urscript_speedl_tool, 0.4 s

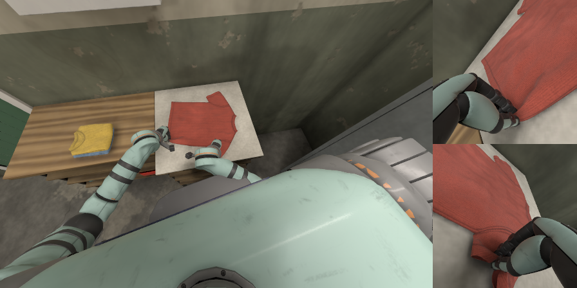R 3 621 254, 1 100 3, 40 -3 92, 0, tips 12 33 105, 18 43 106, 3 41 105. L -223 621 317, 0 100 4, 0 4 -100, 0, tips 13 -31 105, 18 -42 105, 3 -41 104. Base. Head -20 63. Camera 634, 1 91 42, 100 -1 0

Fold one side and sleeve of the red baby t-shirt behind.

speedl(in_tool([0.003, 0.008, -0.014, 0.02, -0.01, -0.03]), a=5) # right
rq_move(255) # right
set_thumb([0.000, 0.000, 0.000]) # right
set_index([0.000, 0.000, 0.000]) # right
set_middle([0.000, 0.000, 0.000]) # right
speedl(in_tool([0.000, -0.003, -0.008, -0.02, 0.00, 0.00]), a=5) # left
rq_move(254) # left
set_thumb([0.000, 0.000, 0.000]) # left
set_index([0.000, 0.000, 0.000]) # left
set_middle([0.000, 0.000, 0.000]) # left
set_base([0.000, 0.000, 0.000])
set_head([0.00, 0.00])
